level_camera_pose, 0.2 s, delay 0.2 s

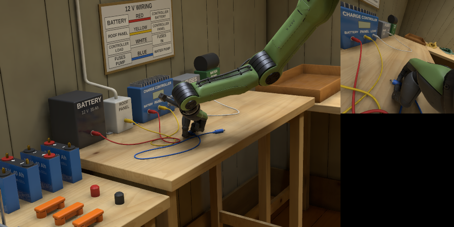R 35 534 1616, -19 96 22, 56 -8 82, 0, tips 18 35 105, 19 57 108, 6 43 68, -10 41 60. Base. Camera 530, -2 27 96, 100 6 0
R509633654481596522556492582000t500500500i500500500m500500500r500500500 B500500500

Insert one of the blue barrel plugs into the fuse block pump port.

R507625654475594521548493587000t502520488i505481486m500500495r500501496
